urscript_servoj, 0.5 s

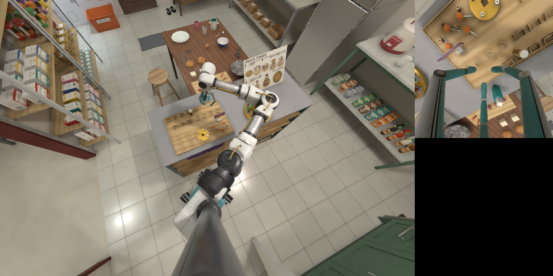R joints 80 88 -74 112 90 -95 24, 436 -543 165, 0 -1 -100, 100 -1 0, 43, tips 0 -28 200, 24 14 200, -24 14 199. Torso joints 401. Base. Head -50 68. Camera 24 -56 1041, 24 -28 -93, -76 -65 0
servoj([1.3881, 1.5355, -1.2900, 1.9520, 1.5782, -1.6550, 0.4244])
rq_move(192)
set_thumb([0.000, -0.028, 0.200])
set_index([0.024, 0.014, 0.200])
set_middle([-0.024, 0.014, 0.199])
set_torso([0.401])
set_base([0.000, 0.000, 0.0000])
set_head([-0.8649, 1.1858])

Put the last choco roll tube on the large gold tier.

servoj([1.4167, 1.2620, -1.3816, 1.8547, 1.5213, -1.6160, 0.5658])
rq_move(191)
set_middle([-0.024, 0.014, 0.200])
set_base([0.000, 0.000, 0.0001])
set_head([-0.8639, 1.1859])
